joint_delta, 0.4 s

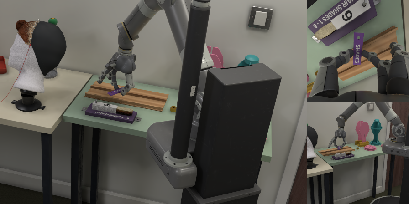R joints -15 32 -7 104 -4 46 -31, 618 93 82, 9 3 -100, 92 37 9, 21, tips 0 -24 175, 30 99 175, 0 20 177, -30 100 175. Torso joints 746. Base. Camera -1078 772 1059, 78 -39 -49, -40 -91 9

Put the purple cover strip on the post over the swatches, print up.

R367482412538517488809485t500507498i500499500m500490496r500497501 B500500500
